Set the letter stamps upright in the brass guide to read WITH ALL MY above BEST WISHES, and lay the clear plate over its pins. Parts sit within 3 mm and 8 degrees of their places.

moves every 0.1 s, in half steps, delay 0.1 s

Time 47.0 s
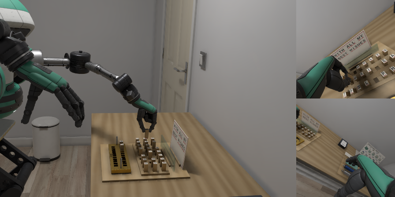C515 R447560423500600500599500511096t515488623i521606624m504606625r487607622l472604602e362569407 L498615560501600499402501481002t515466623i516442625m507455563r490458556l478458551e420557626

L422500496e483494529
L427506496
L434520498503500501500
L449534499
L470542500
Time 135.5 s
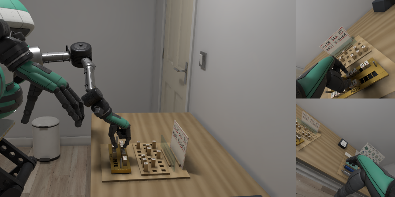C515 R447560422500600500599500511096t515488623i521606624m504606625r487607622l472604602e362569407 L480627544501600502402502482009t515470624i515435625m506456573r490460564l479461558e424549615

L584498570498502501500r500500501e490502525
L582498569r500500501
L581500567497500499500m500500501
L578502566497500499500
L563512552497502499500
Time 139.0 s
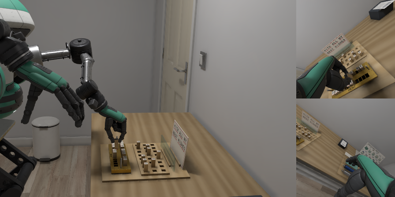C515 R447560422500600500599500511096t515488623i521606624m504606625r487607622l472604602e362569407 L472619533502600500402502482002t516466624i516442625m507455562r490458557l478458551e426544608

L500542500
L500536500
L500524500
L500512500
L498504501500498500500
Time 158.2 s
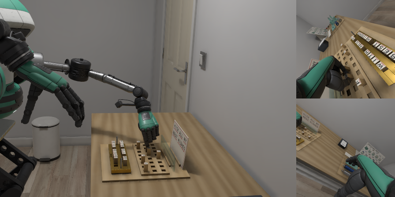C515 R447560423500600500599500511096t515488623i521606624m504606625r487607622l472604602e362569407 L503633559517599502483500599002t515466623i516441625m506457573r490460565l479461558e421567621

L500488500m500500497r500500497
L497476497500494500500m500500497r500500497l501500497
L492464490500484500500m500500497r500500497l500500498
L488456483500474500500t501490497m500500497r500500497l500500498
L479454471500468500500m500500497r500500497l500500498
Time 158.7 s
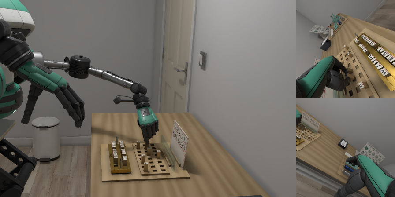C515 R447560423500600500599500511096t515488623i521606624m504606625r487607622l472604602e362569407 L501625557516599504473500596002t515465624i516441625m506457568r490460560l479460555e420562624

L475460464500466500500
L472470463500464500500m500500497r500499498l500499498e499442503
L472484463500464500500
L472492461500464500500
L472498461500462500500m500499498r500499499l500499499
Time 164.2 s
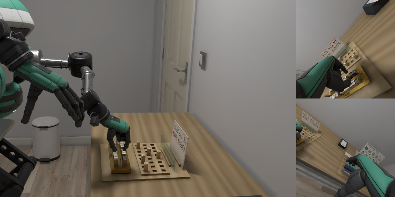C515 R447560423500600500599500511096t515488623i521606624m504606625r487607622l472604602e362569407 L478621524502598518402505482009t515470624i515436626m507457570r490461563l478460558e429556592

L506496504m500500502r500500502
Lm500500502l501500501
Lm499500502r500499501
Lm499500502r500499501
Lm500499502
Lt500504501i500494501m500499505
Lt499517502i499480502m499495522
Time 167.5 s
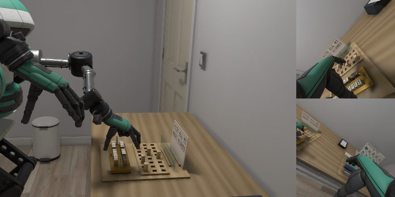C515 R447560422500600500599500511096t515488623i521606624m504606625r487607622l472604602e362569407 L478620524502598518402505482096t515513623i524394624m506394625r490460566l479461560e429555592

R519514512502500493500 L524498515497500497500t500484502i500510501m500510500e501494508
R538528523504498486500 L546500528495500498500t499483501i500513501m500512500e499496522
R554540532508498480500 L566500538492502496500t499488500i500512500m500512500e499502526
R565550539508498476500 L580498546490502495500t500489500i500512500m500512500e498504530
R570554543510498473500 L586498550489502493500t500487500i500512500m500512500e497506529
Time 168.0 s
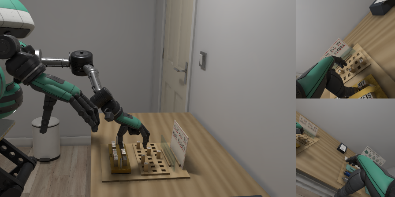C515 R459569429513599505598486512096t515488623i521606624m504606625r487607622l472604602e360572408 L493620532505599513402507483066t515492624i524412625m506410625r490460566l479461560e429555598

R573554544510498473500 L588498552489502493500t500484500i500512500m500512500e497510522
R572554542511498471500 L590498551489502493500i500512500m500512500e498510513
R573556544511498471500 L586502550491502493500t500491500i500512500m500512500
R572556542511498471500 L580504546492502494500t500492500i500513500m500512500
R572556542509498471500 L566508538492500494500t500498500i500506500m500510500
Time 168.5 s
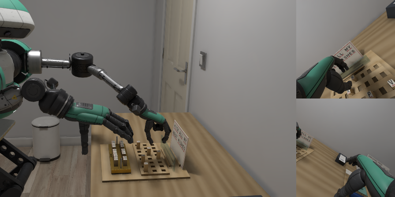C515 R479584442537592514592461511096t515488623i521606624m504606625r487607622l472604602e361573408 L516621545510599504402511484028t515474625i524431626m506430625r490460566l479461560e428559601

R570554541510500473500 L550516527494500494500t500497500i500505500m500505500
R561546536508500476500 L529526517t500498499m500501499
R551538531507498478500 L513532508t501493498i499505499m500502499r500500499l500500498
R538530525505498483500e531486498 L503534501t500499500i500501500m500501500r500500501l500501500
R525520517504500488500e525490500 L500532500t500497500i499502500m500502500r500500499l500500499
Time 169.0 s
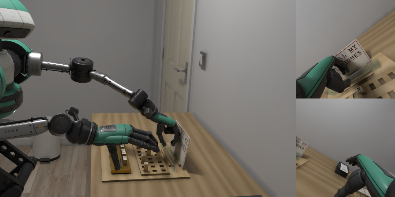C515 R495596451554582521582444510096t515488623i521606624m504606625r487607622l472604602e370569407 L524628549512599501402512483016t515468623i524438625m506436625r490460565l479461559e428564598

R513510508e513496500 L500522500t500494499i500503499m500504499r500500497l500499498
R506504504501500497500e504504501 Lt500501501i500499500m501500501r500500501l500500501
R503500501 L500500500m501498501r500500502l500500501
Lt500505501r500500502
Lm500498500
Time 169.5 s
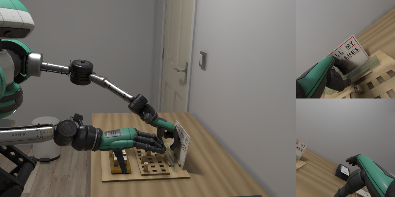C515 R497598452556580522580441509096t515488623i521606624m504606625r487607622l472604602e372568407 L524631549513599502402513483018t515469625i524437625m507437625r490460566l478461559e428566597

Lm500498500
hold
hold
R500498500
R499498498
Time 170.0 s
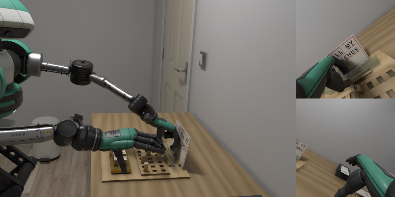C515 R497598452556580522580441509096t515488623i521606624m504606625r487607622l472604602e372568407 L524631549513599502402513483019t515470624i524436625m507436625r490460566l478461559e428566597

hold
Lm499499501
hold
hold
Lm500501500
Lm500501499
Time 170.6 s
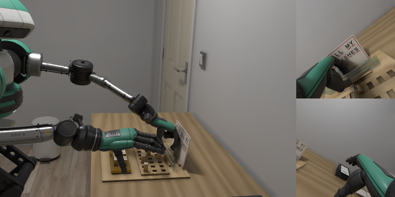C515 R497597452556580522580441509096t515488623i521606624m504606625r487607622l472604602e372568407 L524631549513599502402513483019t515470624i524436625m506435626r490460566l478461559e428566597

hold
R499500503t500502501i500498501m500497500r500497500l500498501 Lt500497500i500503500m500504499
R498500511499500498500t500503501m500499500r500496500 L498502501t500495500i500505500m501505500
R496500525501498496500t500507502i500496501m500498500l500498501 Lt500495500i500505500
R494502542500498494500t500502501i500499501m500499500 L497502499t500495500i500506500m500504500
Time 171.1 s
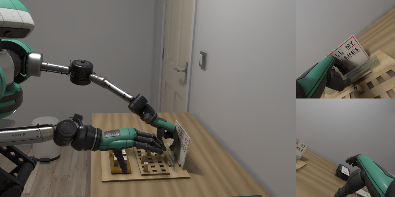C515 R497598455557579522580440509096t515491624i521603625m504605625r488603622l472602603e372570408 L524631549513599501402513483010t515466624i524441626m507441625r490460566l478461559e428566597

R492504556500498494500i500499500m500498500 Lt500496500i500505500m500505500
R490504563499496492500 Lt500495500i500506500m500505500
R491504565499496492500 Lt500495500i500506500m500505500
R491504565499496492500 Lt500498499i500502499m500501499
R489504565501496491500 Lt500493497i499503498m499502498r500500499
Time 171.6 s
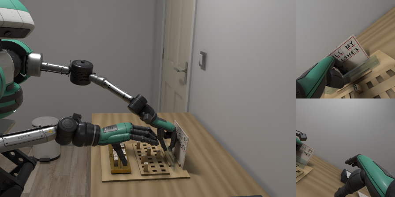C515 R494599471562575523575435512094t515492624i521598627m504603625r488603622l472602603e375581411 L524631549513599502402513483003t515464625i525446627m507445626r490460566l478461559e428566597

R488504563501496491500 Lt501489496i498505497m499504498r500500497l501500497
R490504563499496492500 L501498502t502485495i499503497m500504498
R490504563499496490500 L501486502t502486495r500500497
R490504563499496490500 L498472501498500501500i499504497m500503498r500500497l501499498
R488504563499496492500e511548537 L491458499498500505500m499505498l501499498e501474510
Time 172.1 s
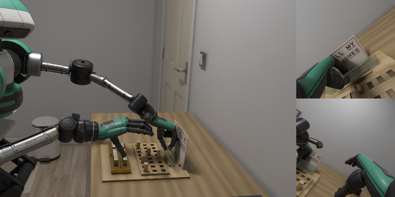C515 R492601489567570525569429515094t515492624i521598627m504603625r488603622l472602603e377597420 L523628549512599501402512483001t515462624i524445626m507445625r490460562l479460556e428565598

R490504563501496491500e511544538 L485450499498498511500t501490497i498507498r500500497l500500498e503468509
R490506561501498491500 L475448496496494518500r500500497l500500498e502470506
R490506561499498492500 L467452497493492524500e502474506
R490504563499496492500 L460458495491492529500r500499498l500499498
R490506563499496492500 L456468496490490533500
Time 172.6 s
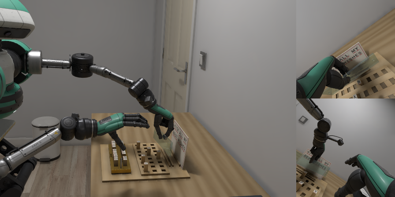C515 R489602506571565527563424518094t515492624i521598627m504603625r488603622l472602603e380610432 L516616548495600496403494478002t515463624i523446626m506446625r490460558l479460553e428557601

R492506562499496492500 L456476496493490534500
R496508561499496492500 L456480494493490534500r499499499l500499499
R500510559500496494500 L455484493491490535500
R504512558500498494500 L458486494490490533500
R509516554500498494500 L463488496493492528500r500499499
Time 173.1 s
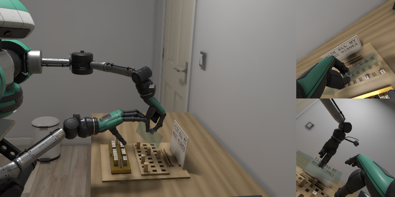C515 R489605523575560528556420520094t515492624i521598627m504603625r488603622l472602603e382619447 L503611546465593486412463470002t515463624i523446626m506446625r490459557l478458551e429556598

R515520550500498494500 L467490497495494523500
R525524540501498496500 L476494498496494518500
R531526529 L484496497496496514500
R530524519 L491496499
R525518510
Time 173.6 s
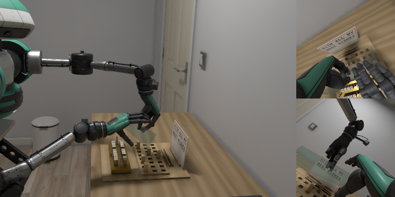C515 R495611533576558530554418521094t515492624i521598627m504603625r488603622l472602603e384624459 L496609546453586481420449469002t515463624i523446626m506446625r490458556l478458551e429556597

R512510504
R504504501
R500500500
hold
hold
hold
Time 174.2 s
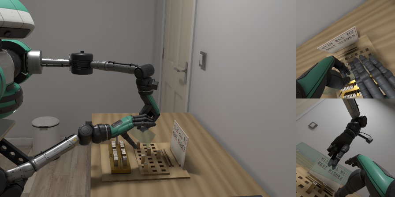C515 R497613534576558530554418521094t515492624i521598627m504603625r488603622l472602603e385624461 L496609546453586481420449469002t515463624i523446626m506446625r490458556l478458551e429556597

R501500502497494497500t500506500i500501499m500494500r500495500l500499501
R501502502492490496500t500512500i500495499m500489500r500489500l500495503
R501502502493492498500t500512500m500488500r500488500l500494503
R500502500496494499500t500511500i500496498m500488500r500488500l501491504
R500500500497496499500t500512500i500494499m500488500r500488500l501491503
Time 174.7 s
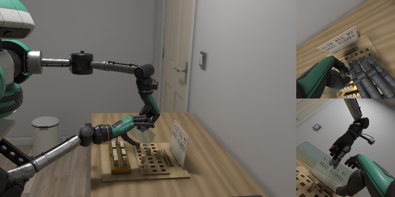C515 R497613534575558532551418527071t515505625i521592626m504589625r488589622l472595607e388622456 L496609546453586481420449469002t515463624i523446626m506446625r490458556l478458551e429556597

Rt500512500i500490500m500488500r500488500l500491502
Rt500504500i500488500m500495500r500495500l500489501
Rt500498500i500490500r500500499l500494500
Rt500511499i500499500m500498500r500499500l500496500
Rt501525496i500495500m500494499r500497500
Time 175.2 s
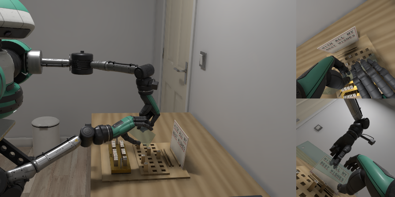C515 R497613534575557532550418528054t515512625i521580626m504580625r488581621l473582609e388621456 L496609546453586481420449469002t515463624i523446626m506446625r490458556l478458551e429556597

Rt502534492i500489498m500491498r500496500
Rt502531493r500495499
Rt502533491i500483497m500486497l500496500
Rl500495500
Rt502531492i500485498 Lt500492497i499504498m500504498r500499499
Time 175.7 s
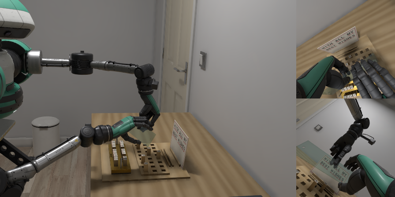C515 R497613534575557532550418528050t515515624i521580625m504580625r487581621l472578609e388621456 L496609546453586481420449469001t515463624i523446626m506446625r490458556l478458551e429556597

Rt502529493i499486498m501488497 L497502499t500497499i500501499m500501499r500499500
Rt501527494i499488499m501489498 Lt500501500i500499500m500499500r500501500
Rt501525495i500490499r500496500 L498500501t500501500i500499500m500498500r500501500
Rt501523496i500491499m500491498r500497500 L501496502t500502500i500498500m500498500
Rt501521496i500492499 L505488502t500503500i500498500m500498500
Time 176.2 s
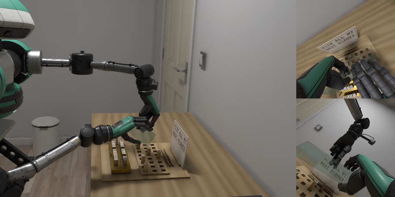C515 R497613534575557532550418528051t515514624i521580625m504580625r487581621l472576609e388621456 L496609546453586481420449469005t515464624i524444626m506444625r490458556l478458551e429556597

Rt501520496 L508482504t500506500i500493500m500495500r500500502l500501501
L509474507t500509500i500489500m500490500r500501504l500500503
Rt501523496i500490499m500490498 L508470516t500507500l500502505
R496498501499502504500t501528494i500488498m500489498r501496500 L496470531i500495500r500501506l500501503e495480529
R492500501499502509500t501530493i500487498e513488483 L479474550l501502504
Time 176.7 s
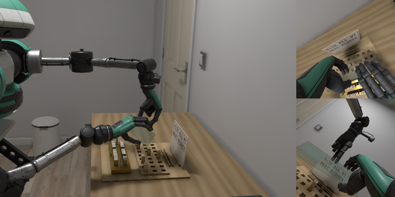C515 R497613534575558531552419528051t516514624i521580625m504580625r487580621l472576609e388621455 L498602550453586481420449469025t515473624i524433626m506434625r490460561l478460555e429552599

R485500501497504516500 L464478566499502498500r500500504
R481500500496506525500 L454482574499502498500r500500502l501501503
R478502499494506532500 L449484577501502497500r500500502
R476504498493508534500t501527495i500489499 L448486576
R475504496493508534500t500526495 L449486573500502500500l500500501
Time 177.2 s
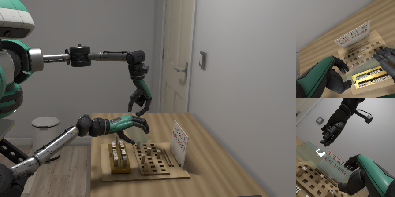C515 R492615533561576524571435528050t516514624i521580625m504580626r488580622l472576609e395617450 L486598569455588482418452469026t515474624i524433626m506433625r490460566l479461559e420551624

R476504498495508534500t500524495i500490499m501490498 L452488570500502500500e455494571
R476502498495508534500t500523496i500491499 L458488561502502499500
R476502498493508534500t500521496m501491498 L467490550
R476504498493508534500i499492499m500491498e531490517 L475492536500502500500
R478506497493508534500t500522496 L482496528
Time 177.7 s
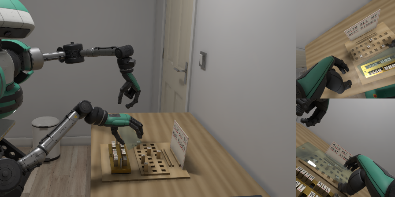C515 R484617532535592515589462524051t516514624i521580625m504580626r488580622l472576609e402614453 L476595584456588483417453470026t515474624i524433626m506433625r490460566l479461560e409550639

R478506497493508534500t500524496i500490499m500490498 L491498516
R478504497495508534500t500526495i500489499 L496498506
R480506497496506531500t500527495
R484510497495506527500m500489498
R489512498497506520500
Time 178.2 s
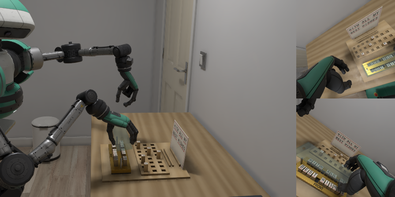C515 R478620531507599508598491519050t516515624i521580626m504580626r488580622l472576609e408613460 L474595586456588483417453471026t515474624i524433626m506433625r490460566l479461560e408551641

R491516499496504514500
R494524500499502509500
R498526501t500525495
R499518498
R499508498
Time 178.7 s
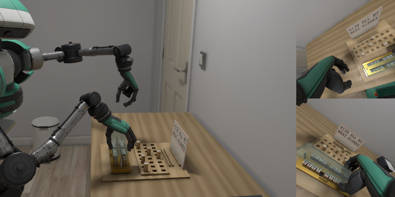C515 R476625531500600507599499517050t516515624i521580626m504580626r488580622l472576609e407614461 L474595586456588483417453471026t515474624i524433626m506433625r490460566l479461560e408551641

R500500500500500500500
hold
hold
hold
R501504497498498501500
R502506495496496501500
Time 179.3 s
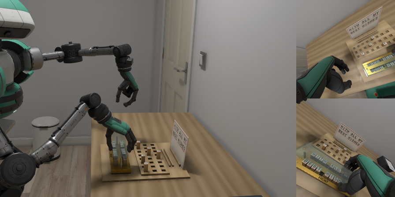C515 R476626531500600506599499517050t516515624i521580626m504580626r488580622l472576609e407614461 L474595586456588483417453471026t515474624i524433626m506433625r490460566l479461560e408551641

R501504497
hold
R500502500500500500500
R500504500t499525495m501489498r500496499
R500506500
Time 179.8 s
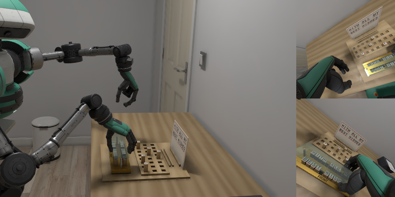C515 R477627530499600505598500518050t516515624i521580626m504580626r488580622l472576609e407614461 L474595586456588483417453471026t515474624i524433626m506433625r490460566l479461560e408551641

R500508500
R497510499
R497510499
R500510500
R500510500
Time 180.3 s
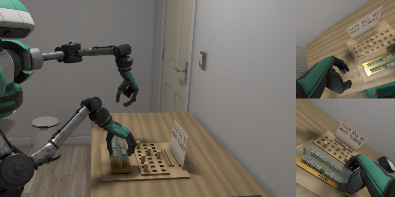C515 R476630530500600505598500518050t515515624i521580626m504580626r488580621l472576609e406614460 L474595586456588483417453471026t515474624i524433626m506433625r490460566l479461560e408551641

R500508500
R500504500
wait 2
R500500500t499513498i500495499m500495499r500498500
Rt500499500i500499500m500499500r500499500
Ri500501500m500501500r500501500l500501500
Rt500499500i500502500m500502500r500502500l500502500
R498498501t500499500i500503500m500503500r500503500l500503500
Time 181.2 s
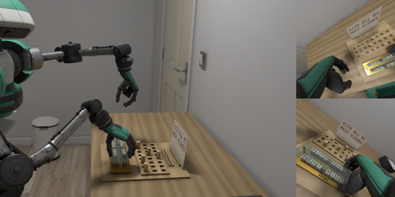C515 R477631530500600505598500518055t516512625i521582626m504581626r488581621l472577609e405615460 L474595586456588483417453471026t515474624i524433626m506433625r490460566l479461560e408551641

R498494501t500498500i500503500m500503500r500503500l500504500
R500486500t500492500i500508500m500507500r500508500l500512500
R499474498t500491500m500507500r500508500l501511500
R498458494t499494500
R497442486l500503499
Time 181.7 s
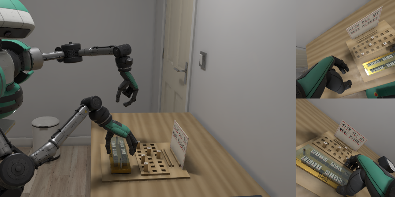C515 R476626529500600505598500518071t515504625i521590626m504590626r487590621l473590609e407614461 L474595586456588483417453471026t515474624i524433626m506433625r490460566l479461560e408551641

R495434468
R491436446
R489438434e507478459
R489444432
R492454441498500501500
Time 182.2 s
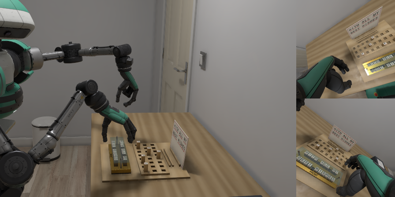C515 R475609516500600505598499518072t515503625i521590625m504590626r487591621l472592608e409609453 L474595586456588483417453471026t515474624i524433626m506433625r490460566l479461560e408551641

R494464453
R496476470
R498486482
R499492492
hold
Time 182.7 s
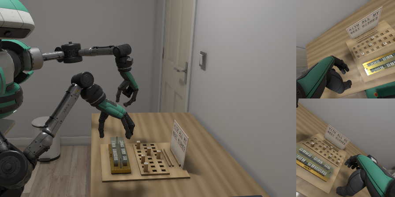C515 R474603508500600504598500518072t515503625i521590625m504590626r487591621l472592608e409607449 L474595586456588483417453471026t515474624i524433626m506433625r490460566l479461560e408551641

hold
R500500500
hold
hold
hold
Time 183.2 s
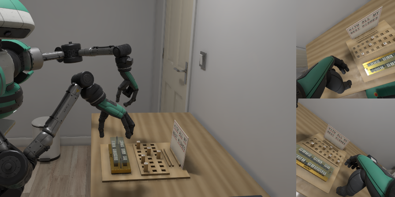C515 R474603508500600504598500518072t515503625i521590625m504590626r487591621l472592608e409607449 L474595586456588483417453471026t515474624i524433626m506433625r490460566l479461560e408551641

hold
hold
hold
hold
hold
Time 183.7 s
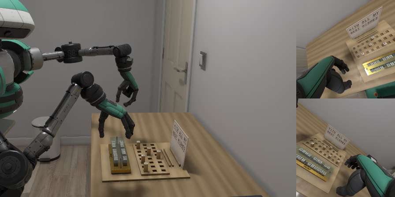C515 R474603508499600504598500518072t515503625i521590625m504590626r487591621l472592608e409607449 L474595586456588483417453471026t515474624i524433626m506433625r490460566l479461560e408551641

done
